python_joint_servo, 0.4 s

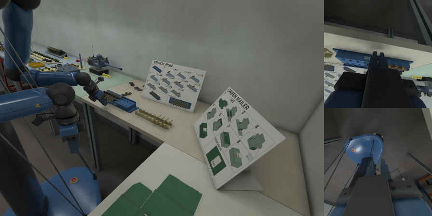R joints 2 -42 143 0 -101 -2, 182 -220 88, 0 0 -100, 0 -100 0, 18. L joints -22 -27 121 -26 -75 -124, 352 206 38, 45 27 -85, -51 86 0, 8. Torso joints 719. Base. Camera 249 -754 547, 42 76 -49, 90 -44 9
right.servo_j([0.029, -0.736, 2.492, -0.002, -1.755, -0.029])
right.gripper.move(0.018)
left.servo_j([-0.385, -0.478, 2.111, -0.453, -1.305, -2.171])
left.gripper.move(0.008)
torso.move(0.719)
base.move(0.000, 0.000, 0.000)

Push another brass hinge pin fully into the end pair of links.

right.servo_j([0.021, -0.733, 2.491, -0.003, -1.758, -0.020])
left.servo_j([-0.253, -0.410, 2.066, -0.416, -1.266, -2.299])
left.gripper.move(0.000)
